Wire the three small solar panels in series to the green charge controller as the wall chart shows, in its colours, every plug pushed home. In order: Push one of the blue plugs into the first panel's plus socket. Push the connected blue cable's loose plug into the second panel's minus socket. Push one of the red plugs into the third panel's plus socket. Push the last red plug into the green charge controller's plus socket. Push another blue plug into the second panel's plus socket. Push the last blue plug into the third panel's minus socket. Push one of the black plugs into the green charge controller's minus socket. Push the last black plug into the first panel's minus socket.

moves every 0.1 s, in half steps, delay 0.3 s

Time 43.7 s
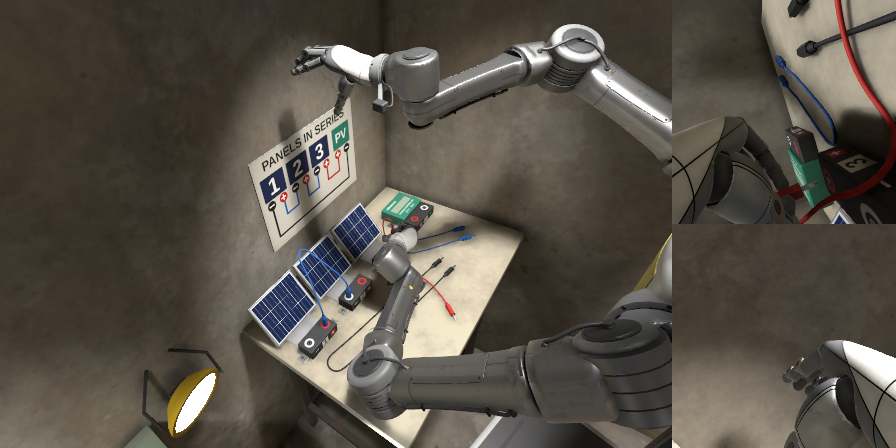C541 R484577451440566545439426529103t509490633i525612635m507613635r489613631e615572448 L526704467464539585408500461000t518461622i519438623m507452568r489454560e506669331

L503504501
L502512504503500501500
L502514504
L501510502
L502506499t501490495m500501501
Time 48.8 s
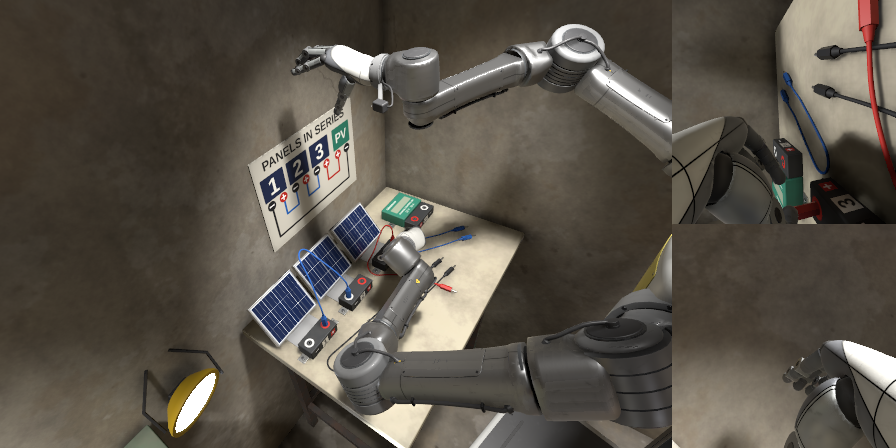C541 R483577451440566545439426529103t509490633i525612635m507613635r489613631e615572448 L531704457464565567412500452013t516470622i518428623m507453578r489455568e500660330

L523478479469490479500e489442529
L524486476469490479500
L526494475469488479500
L524500476471488478500
L524504476472488477500
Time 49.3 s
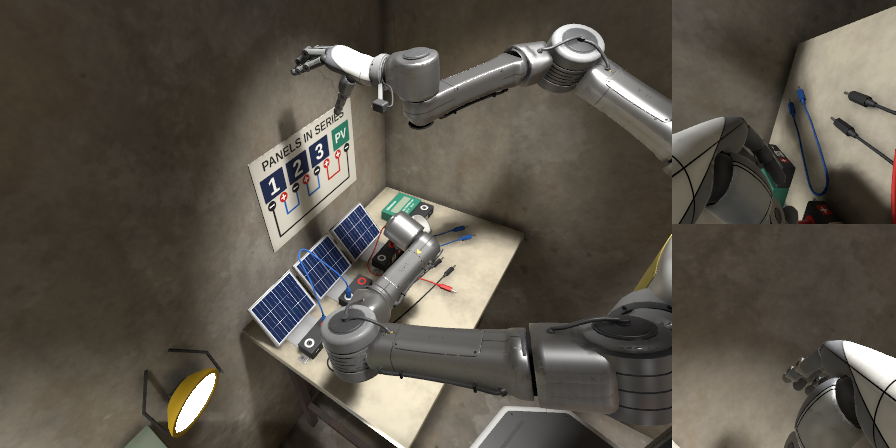C541 R484576451440566545439426529103t509490633i525612635m507613635r489613631e615572448 L536698451471586542418501443013t516470622i518428623m507453580r489457571e495644336

L523508477472488477500
L523510477472488475500
L523510477473488475500
L521514478474488476500
L521518478476488476500
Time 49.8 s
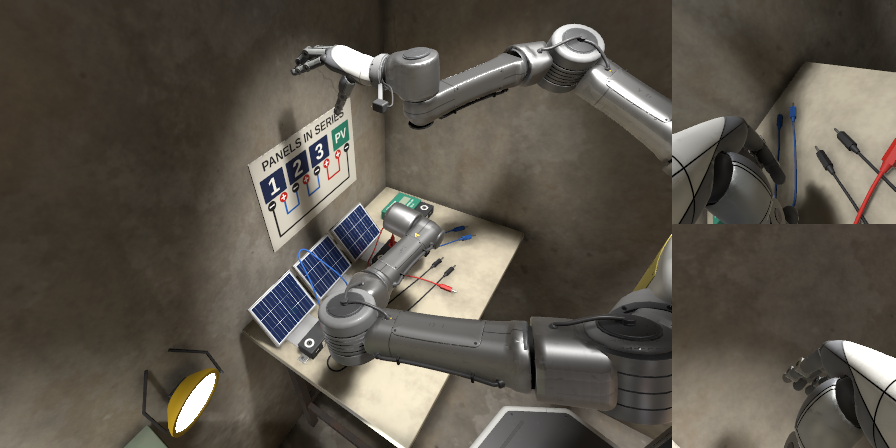C541 R484576451440566545439426529103t509490633i525612635m507613635r489613631e615572448 L542700443487598515425500434013t516470622i518428623m507453580r489457571e495637340

L519520478475488474500
L517522479475488474500
L516524482477488473500
L514528483477488473500
L513530485479488472500e512530508
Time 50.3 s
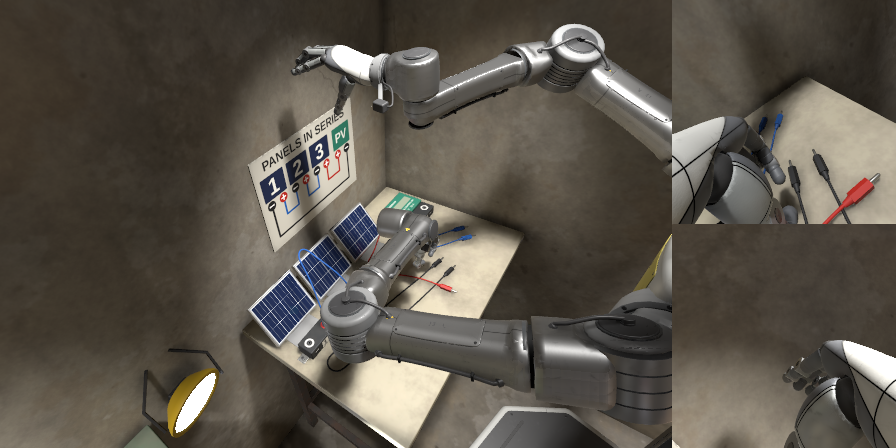C541 R484576451440566545439426529103t509490633i525612635m507613635r489613631e615572448 L548705436510599491433500426013t516470622i518428623m507453580r489457571e496638342

L511532486480490474500
L510530487485492480500
L510526489492496488500
L508516492
hold
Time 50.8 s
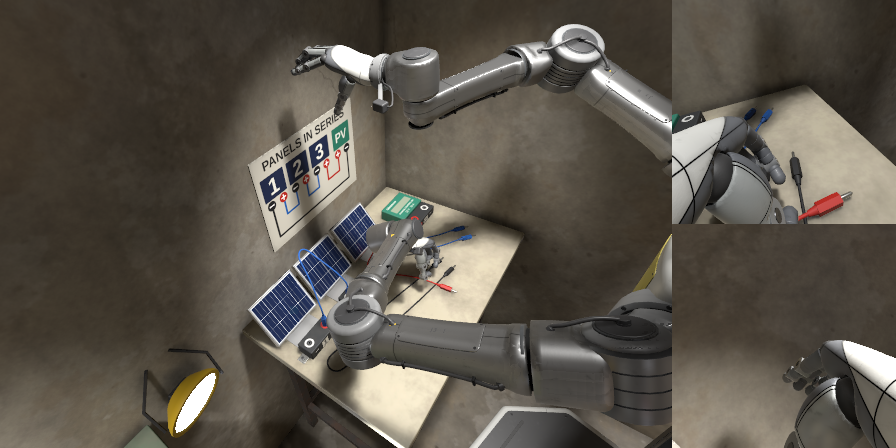C541 R484577451440566545439426529103t509490633i525612635m507613635r489613631e615572448 L552713431536589474441500419013t516470622i518428623m507453580r489457571e499647343

hold
L520510487498498501500
L537522475498496501500
L542528471498496501500
L534528474500496500500
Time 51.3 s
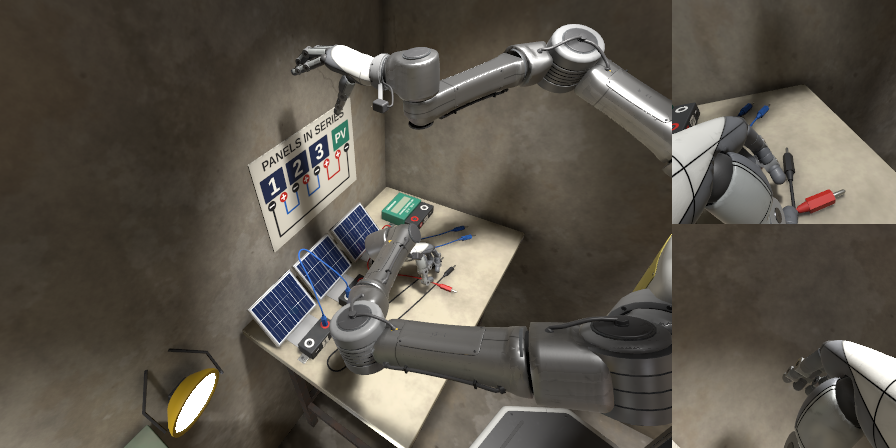C541 R484576451440566545439426529103t509490633i525612635m507613635r489613631e615572448 L554716429538588473442500418013t516470622i518428623m507453580r489457571e499649342

L522528486
L510526493e508512503
L504516498
hold
hold
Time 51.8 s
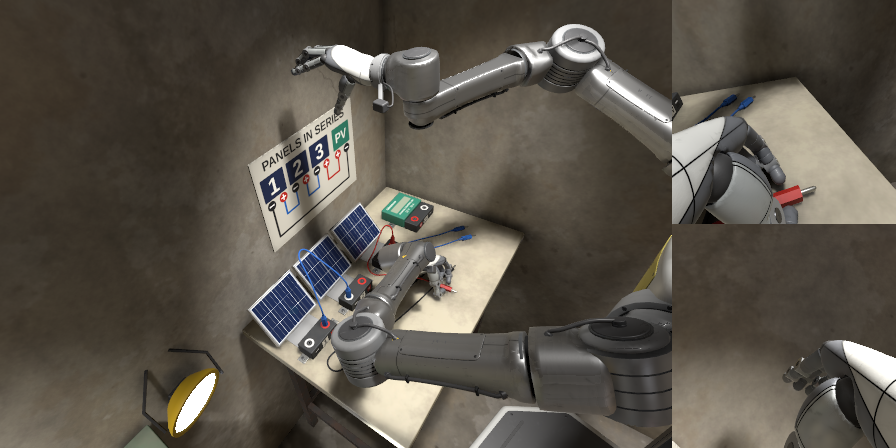C541 R484576451440566545439426529103t509490633i525612635m507613635r489613631e615572448 L561724424539588473444500417013t516470622i518428623m507453580r489457571e500653339

Li500500501
Lt500499501i500501501
Lt500496501i500504501
Li500505500
Lt501495500i501505500
Lt501495500i501505500
Li501505500
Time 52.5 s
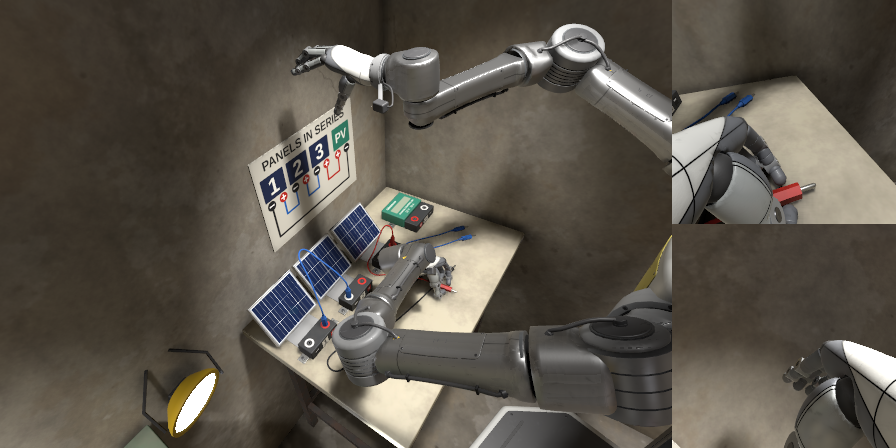C541 R484576451440566545439426529103t509490633i525612635m507613635r489613631e615572448 L561724424539588474445500417010t517468622i518431624m507453580r489457571e500653339

Lt501496500i500504500
Lt500497499i500503499
Lt501488496i502511494m500500497r500499498
Lt502480492i504519489r500500497
L502498499t502478491i504521488m500500496r500500497
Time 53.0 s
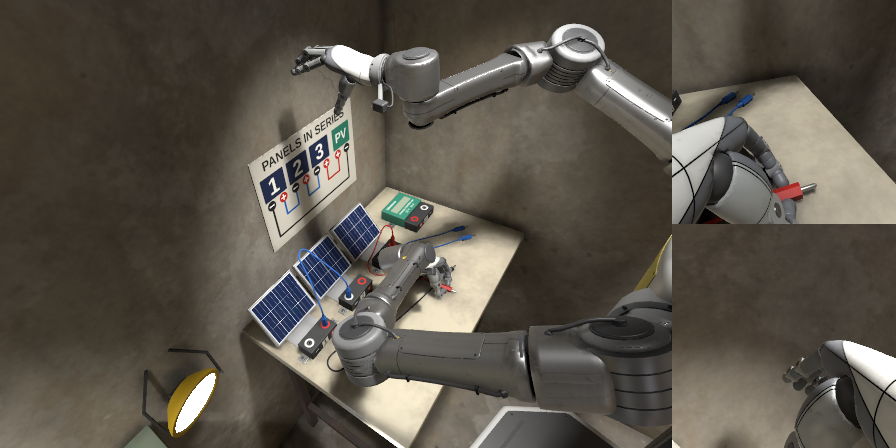C541 R484576451440566545439426529103t509490633i525612635m507613635r489613631e615572448 L561724424539588474445500417002t517463622i519436624m507453580r489457571e500653339

L502488499t502478491m500500497r500500497
L503472501t502480492i504519490m500500497r500500497
L505446507t501486495i503514493m500500497r500500497
L509426511501500502500t500491498i502509496m500500497r500499497
L513416518504500509500t500490497i501511495m500500497r500499497
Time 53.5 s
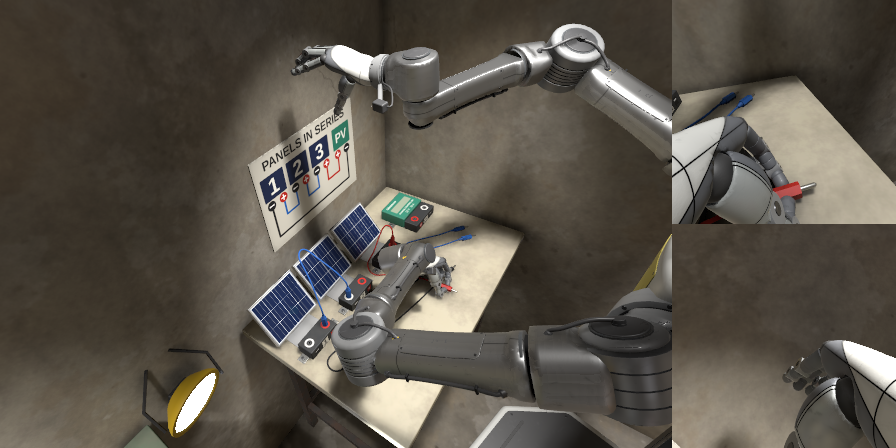C541 R483577451440566545439426529103t509490633i525612635m507613635r489613631e615572448 L561722424539588474445500417000t518461621i519438623m507453575r489456566e499652338

L515416524510498517500t500490497m500500497r500499497
L519422529516494526500t501487495i502513494m500500497r500499497
L520428530517494529500t501490496i502510495m500499497
L521434537521494532500t500489496i502511495r500499499
L522440545521494532500t500490496i502510495r500499499
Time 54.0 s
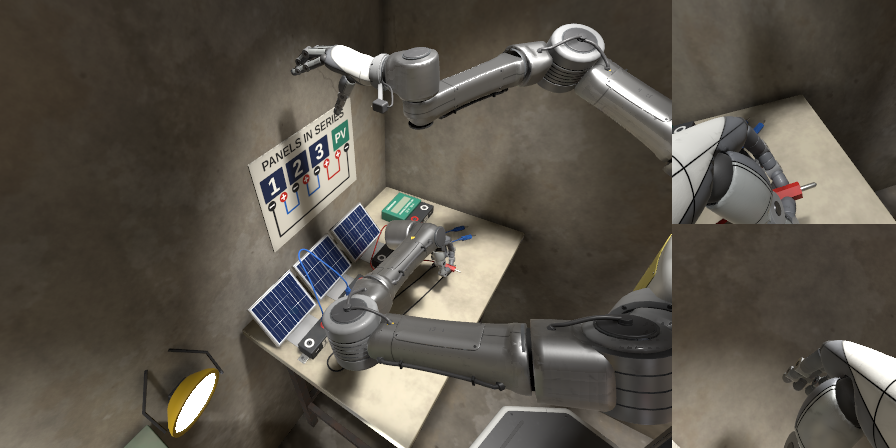C541 R484577451440566545439426529103t509490633i525612635m507613635r489613631e615572448 L563702430529594481446499416001t518462622i519437623m507453570r489455561e496639342

L522448554519494533500t500488496i502512494
L521456558519494533500t501486495i503514493
L519464562520494535500t501483493i503516491e533484564
L518468564518494536500t502481492i504518489e538486566
L518470564518494536500t501479491i504520488e543486568
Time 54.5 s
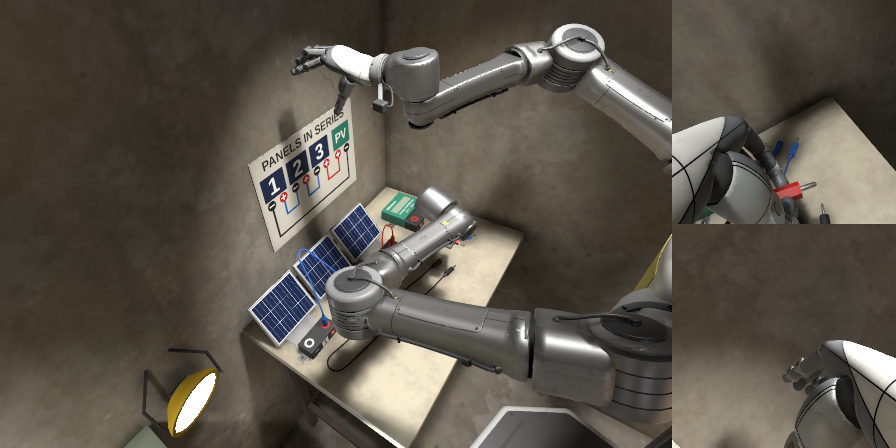C541 R484576451440566545439426529103t509490633i525612635m507613635r489613631e615572448 L567688443501600499451499413001t518462622i519437623m507452568r489454560e500632353

L516472565517494534500t502478491i505521488e547488567
L509476566517494534500t502478491e547486562
L503482566518494536500t502478491
L489504559516494537500t502478491
L478530554516494537500t502478490
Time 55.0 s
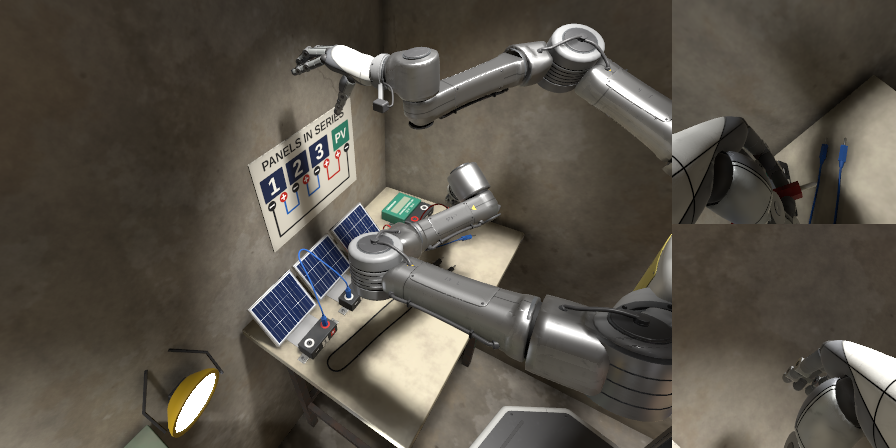C541 R484576451440566545439426529103t509490633i525612635m507613635r489613631e615572448 L569680461470594514457499410000t518461622i519438623m507452568r489454560e511627369

L471546548516494537500t502478490
L470552546514494537500t501479490
L472554545514494537500t501479491
L470556546514492537500t501479491e552538529
L470554546514494537500t501479491
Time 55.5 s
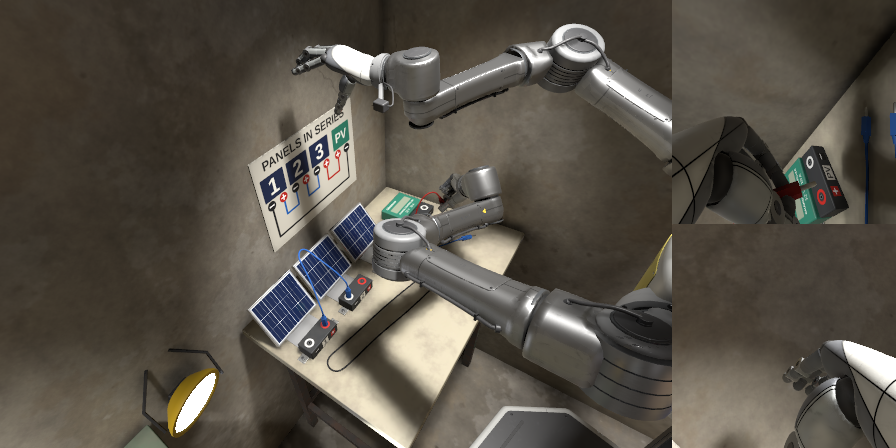C541 R484577451440566545439426529103t509490633i525612635m507613635r489613631e615572448 L563686477441577524462500407000t518461621i519438623m507452568r489454560e522632379

L469550549513494538500t501479491
L465546550512494536500t501479491
L465540548511494535500t501479491
L470536535507496525500t501479491
L478532520504500514500t501479491
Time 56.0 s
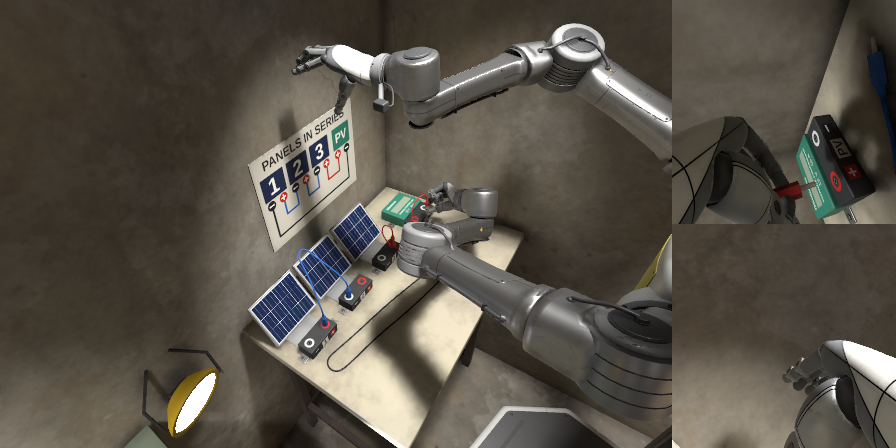C541 R484576451440566545439426529103t509490633i525612635m507613635r489613631e615572448 L555697489420554527468500405000t518461621i519438623m507452568r489454560e534640385

L488522508502500505500t501479491
Lt501479491
Lt500484494i503517491
Lt499489496i502511494m500499499r500499499
Lt499491497i500509495r500499500
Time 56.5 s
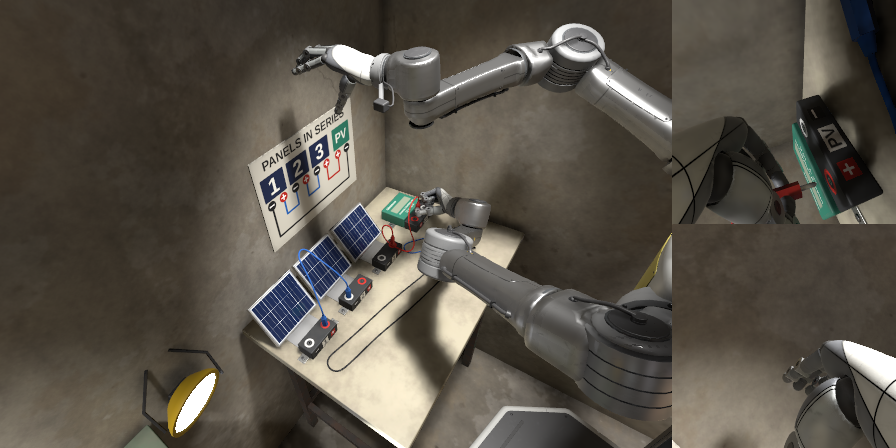C541 R484576451440566545439426529103t509490633i525612635m507613635r489613631e615572448 L549704497412539527471500404000t518461621i519438623m507452568r489454560e546648388

Lt499491497
L498500496t500491497r500500501
L498500495t500491497m500500501
Lt500490497
Lt500490497
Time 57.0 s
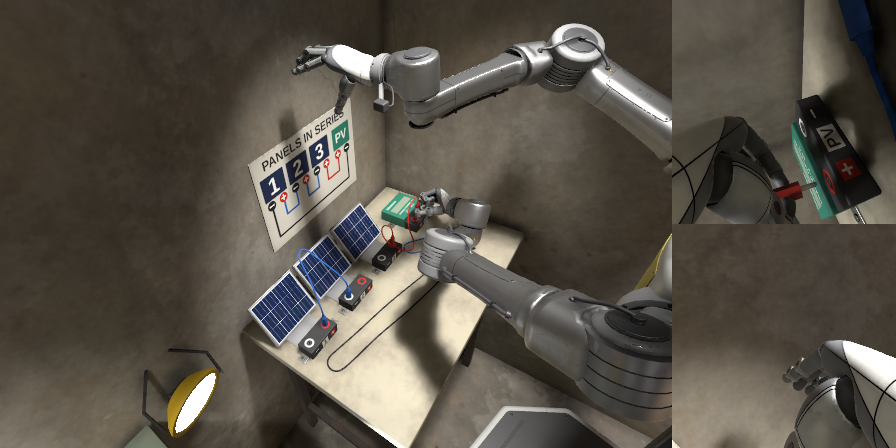C541 R484576451440566545439426529103t509490633i525612635m507613635r489613631e615572448 L549704497412539527471500404001t518462622i519437623m507451567r489453560e546648388

Lt500490497
Lt500490497
L498502501t500490497
L496510502t500490496
L496514502t500490496
L500512500t500490496e512508503
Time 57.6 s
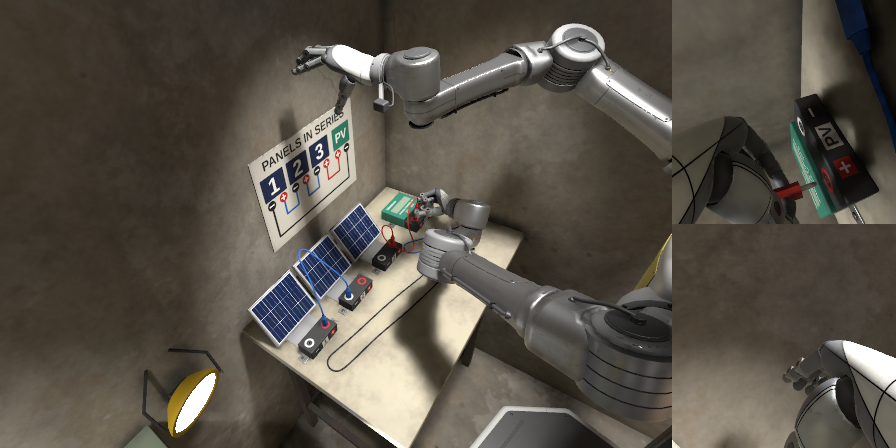C541 R484576451440566545439426529103t509490633i525612635m507613635r489613631e615572448 L549704496412539527471500404002t518462622i519437623m507451568r489453560e546648388

L501510497t500490497e508502503
L500508496t500490497i502510496e507504501
L498508496t500490497
L498506496t500490497
L500506496t499490496
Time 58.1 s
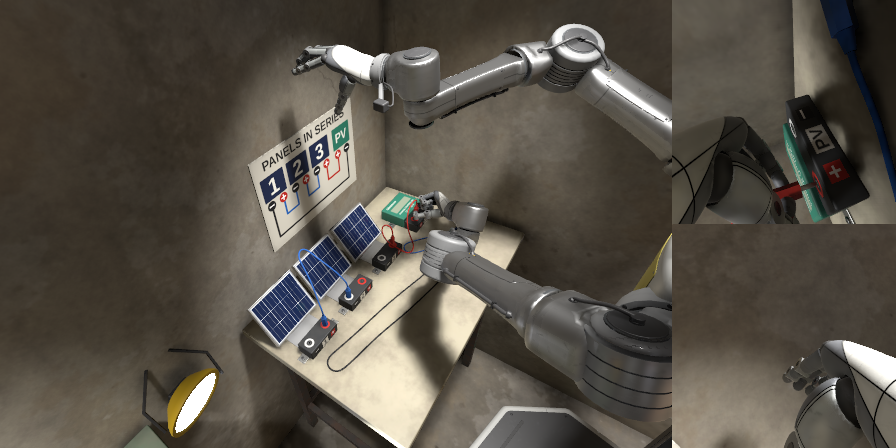C541 R484577451440566545439426529103t509490633i525612635m507613635r489613631e615572448 L548708497412539527471500404001t518462622i519437623m507451568r489453560e548650388

Lt500488495i502512494
Lt500486494i502515492
Lt500484494i502517491
Lt501482493i504519490
Lt501478490i504522487r500501500
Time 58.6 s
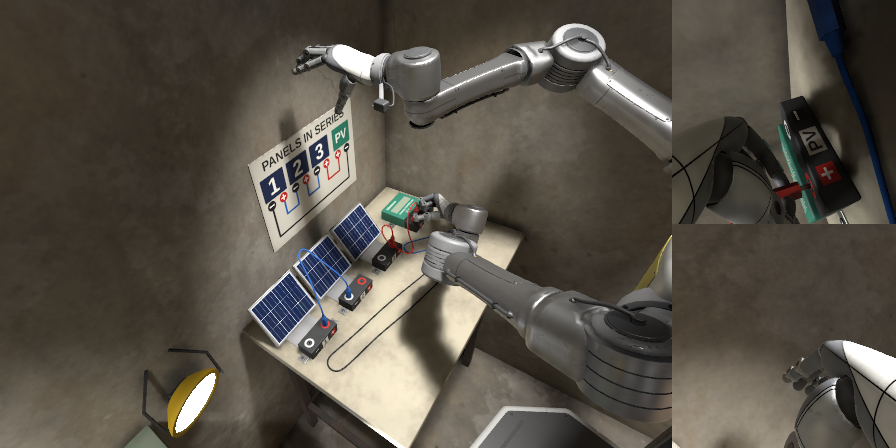C541 R484576451440566545439426529103t509490633i525612635m507613635r489613631e615572448 L548709497412539527471500404001t518461621i520437623m507451568r489453560e548651388

L498504496t503467482i507531477m500501500
L498506496t504466481i508531476
L500512496t503466481i507532475
L501516497t503467482
L501518497t503467482
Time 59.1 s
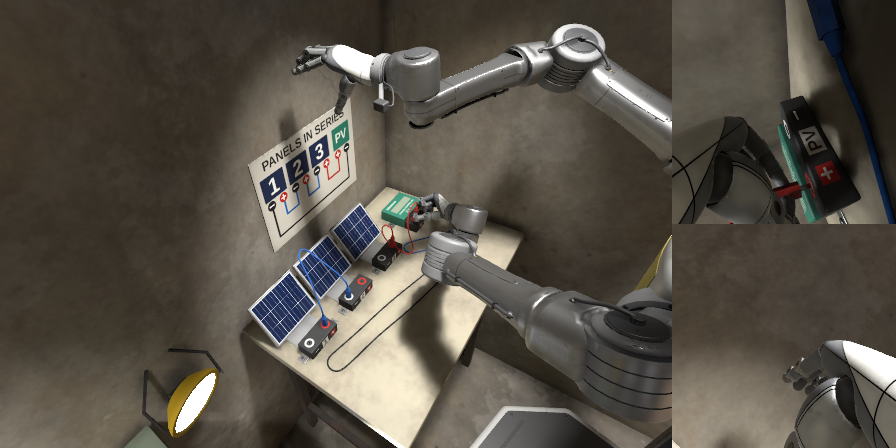C541 R484576451440566545439426529103t509490633i525612635m507613635r489613631e615572448 L548710497412539527471500404000t518460621i519437623m507451568r489454560e548651388

L503522497t503467482
L503526497t503467482
L503530497t504467481i508532476
Lt504467482
Lt504467482
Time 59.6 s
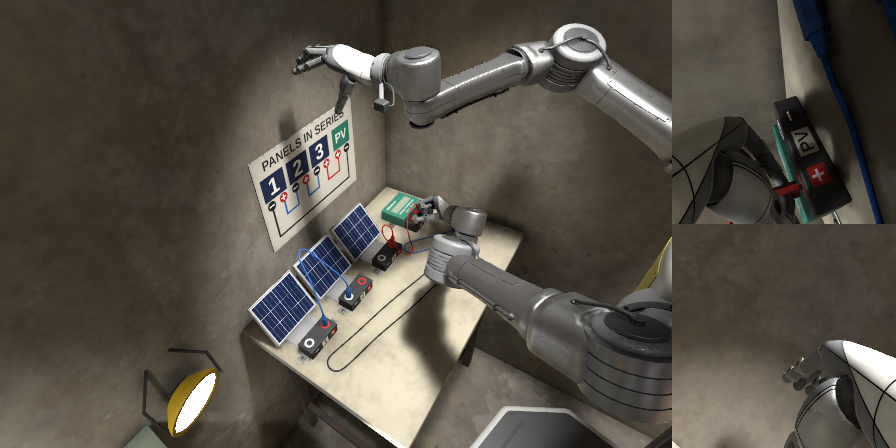C541 R484576450440566545439426528103t509490633i525612635m507613635r489613631e615572448 L548712497412538527471501404000t518460621i519437622m507452568r489454560e551653388

L505516498t504467482
L505514498t504467482
Lt504467482
Lt504467482
L505514496t504467482
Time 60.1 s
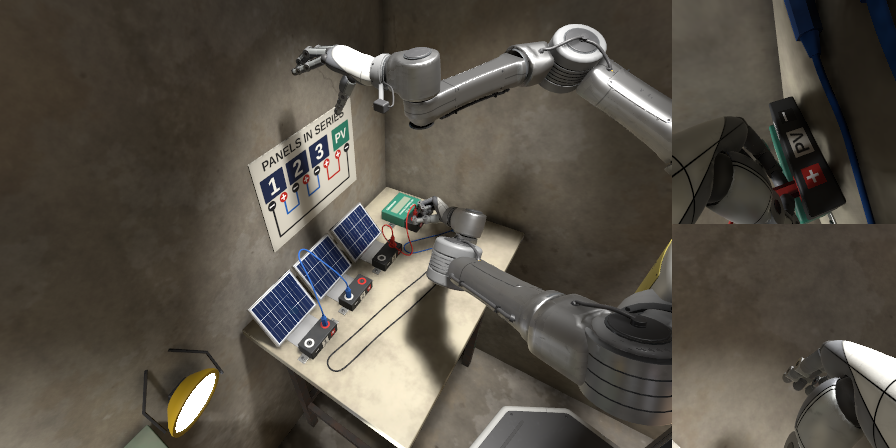C541 R484576451440566545439426529103t509490633i525612635m507613635r489613631e614572448 L547713497412539527471501404000t518460621i519437622m507452568r489454560e551654388

Lt504467482
Lt504467482
L505512498t503473486i506528482
L505506498t501489496i502512495
L505500498t500501500i500500501
Li500499500
L505498496
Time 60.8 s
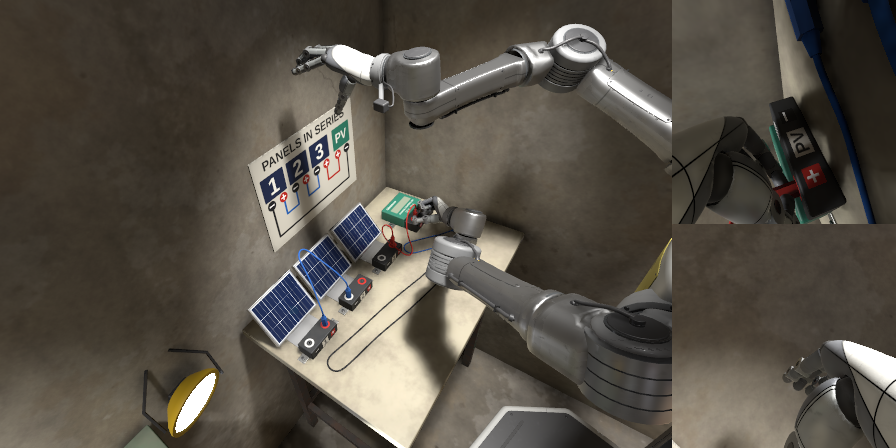C541 R484576451440566545439426529103t509490633i525612635m507613635r489613631e615572448 L547713497412539527471501404000t518460621i519437623m507452568r489454560e550654388

L518490492498500496500t500499499i500499499
L532480488498496490500t500501499i500498499
L536474488496492480500t499506500i499495499m500501503r500501503
L528474490492490473500t499507501i499495500m500501506r500501506
L520474491492488466500i499496501m500500506r500501506e487474506
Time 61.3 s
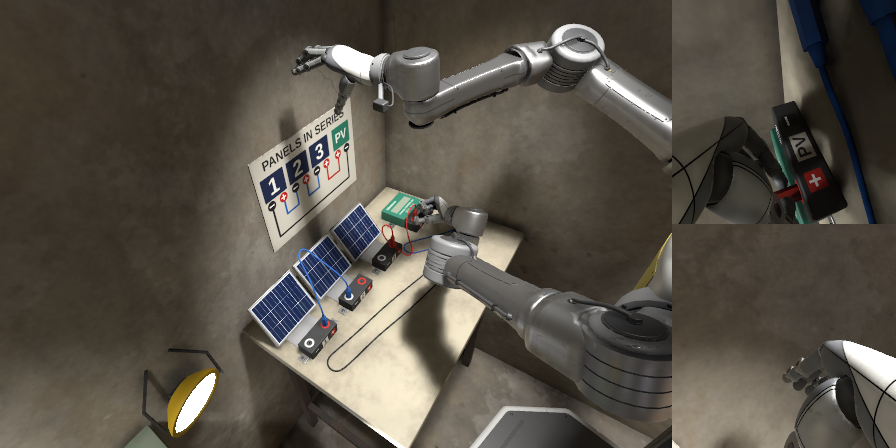C541 R484577451440566545439426529103t509490633i525612635m507613635r489613631e615572448 L550712496413542527471500404002t518462621i519435623m507452568r489454560e549653388

L516472491493488464500t500503501m499500507r500501506
L516468491493488464500m499500506r500501505
L511466491494488466500m500500505r500501504
L507464490495488465500
L506464489495486465500
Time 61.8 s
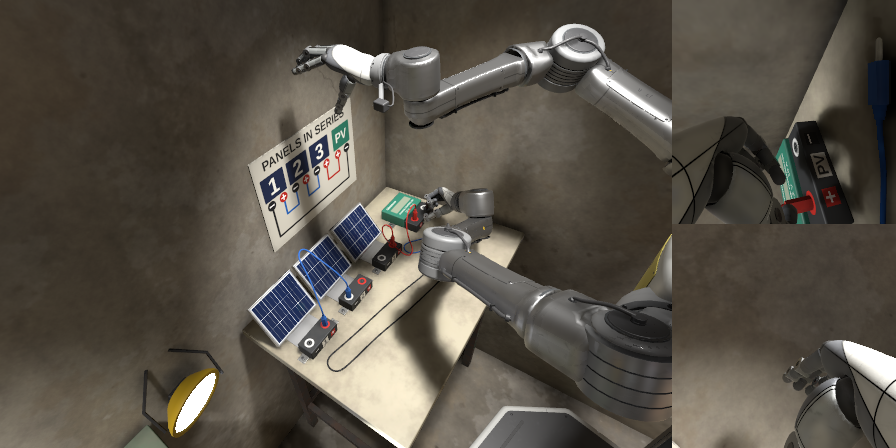C541 R484576451440566545439426529103t509490633i525612635m507613635r489613631e615572448 L557707493426565515480500402012t516469622i518429623m507453576r489456568e546647389

L506466489495486465500
L507470486497488464500
L508474483498488466500
L510480478500488465500
L514486476500488465500
